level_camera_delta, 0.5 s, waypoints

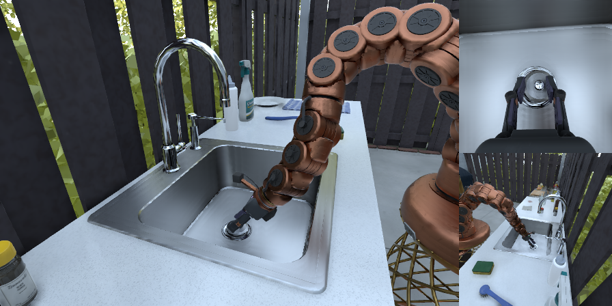R -3 490 599, -59 76 28, 42 0 91, 39. Camera 1261, -2 41 91, 100 5 0

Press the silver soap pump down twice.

R512333579505496510500
